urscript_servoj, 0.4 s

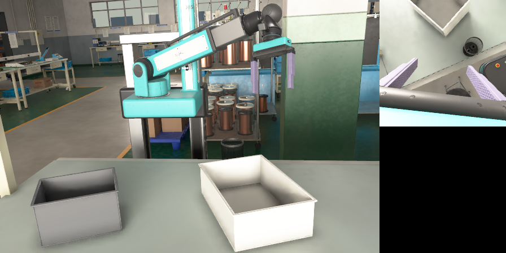R joints -64 109 117 -21 -98 -87, 418 540 283, 39 -1 -92, -52 -83 -21, 128. Torso joints 673. Camera 1602 458 507, -94 -17 -29, -16 98 -6
servoj([-1.1169, 1.9006, 0.117, -0.3642, -1.7142, -1.5155])
rq_move(0)
set_torso([0.673])

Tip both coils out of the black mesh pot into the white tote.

servoj([-0.9447, 1.8709, 0.073, -0.1229, -1.6937, -1.4366])
